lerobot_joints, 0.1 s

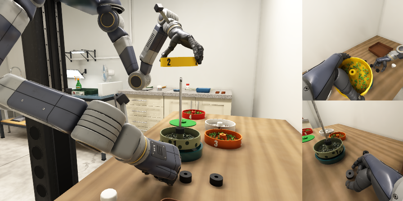R joints 67 33 -82 68 85 -58 -32, 460 -162 21, -27 53 -81, 89 45 0, 28, tips 14 16 124, 15 76 125, 6 43 75, -10 40 66, -21 39 59. L joints 15 29 -16 117 40 -104 21, 442 78 304, -12 -46 -88, -96 26 -1, 96, tips 15 23 117, 22 -118 118, 3 -117 120, -13 -114 118, -28 -105 101. Torso joints 724. Base. Camera 605 -563 268, -38 91 -16, 92 38 -1
{"right_j1.pos": 67.1, "right_j2.pos": 32.9, "right_j3.pos": -82.4, "right_j4.pos": 67.6, "right_j5.pos": 85.4, "right_j6.pos": -58.3, "right_j7.pos": -32.1, "right_grip.pos": 29, "right_thumb_x.pos": 14.4, "right_thumb_y.pos": 16.3, "right_thumb_z.pos": 124.5, "right_index_x.pos": 15.0, "right_index_y.pos": 75.9, "right_index_z.pos": 125.4, "right_middle_x.pos": 6.2, "right_middle_y.pos": 43.3, "right_middle_z.pos": 74.6, "right_ring_x.pos": -9.5, "right_ring_y.pos": 40.3, "right_ring_z.pos": 66.2, "right_little_x.pos": -21.4, "right_little_y.pos": 39.1, "right_little_z.pos": 59.4, "left_j1.pos": 14.7, "left_j2.pos": 29.4, "left_j3.pos": -16.1, "left_j4.pos": 117.4, "left_j5.pos": 39.5, "left_j6.pos": -104.0, "left_j7.pos": 20.6, "left_grip.pos": 100, "left_thumb_x.pos": 15.4, "left_thumb_y.pos": 23.0, "left_thumb_z.pos": 116.8, "left_index_x.pos": 21.7, "left_index_y.pos": -117.6, "left_index_z.pos": 118.0, "left_middle_x.pos": 3.5, "left_middle_y.pos": -116.7, "left_middle_z.pos": 120.2, "left_ring_x.pos": -12.7, "left_ring_y.pos": -113.8, "left_ring_z.pos": 117.6, "left_little_x.pos": -27.7, "left_little_y.pos": -105.5, "left_little_z.pos": 100.8, "t1.pos": 723.6, "forward.pos": 0.0, "left.pos": 0.0, "turn_left.pos": 0.0}

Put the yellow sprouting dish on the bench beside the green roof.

{"right_j1.pos": 68.8, "right_j2.pos": 34.2, "right_j3.pos": -83.3, "right_j4.pos": 72.5, "right_j5.pos": 84.1, "right_j6.pos": -59.5, "right_j7.pos": -27.3, "right_grip.pos": 29, "right_thumb_x.pos": 14.9, "right_thumb_y.pos": 17.4, "right_thumb_z.pos": 124.5, "right_index_x.pos": 14.7, "right_index_y.pos": 75.8, "right_index_z.pos": 125.4, "right_middle_x.pos": 6.1, "right_middle_y.pos": 43.3, "right_middle_z.pos": 74.7, "right_ring_x.pos": -9.6, "right_ring_y.pos": 40.3, "right_ring_z.pos": 66.5, "right_little_x.pos": -21.6, "right_little_y.pos": 39.2, "right_little_z.pos": 59.9, "left_j1.pos": 22.0, "left_j2.pos": 28.9, "left_j3.pos": -12.2, "left_j4.pos": 114.2, "left_j5.pos": 50.4, "left_j6.pos": -109.6, "left_j7.pos": 7.1, "left_grip.pos": 100, "left_thumb_x.pos": 12.4, "left_thumb_y.pos": 21.3, "left_thumb_z.pos": 117.1, "left_index_x.pos": 20.3, "left_index_y.pos": -106.1, "left_index_z.pos": 122.7, "left_middle_x.pos": 5.0, "left_middle_y.pos": -109.0, "left_middle_z.pos": 122.2, "left_ring_x.pos": -11.9, "left_ring_y.pos": -110.0, "left_ring_z.pos": 119.2, "left_little_x.pos": -27.6, "left_little_y.pos": -105.5, "left_little_z.pos": 100.8, "t1.pos": 723.7, "forward.pos": 0.0, "left.pos": 0.2, "turn_left.pos": 0.0}
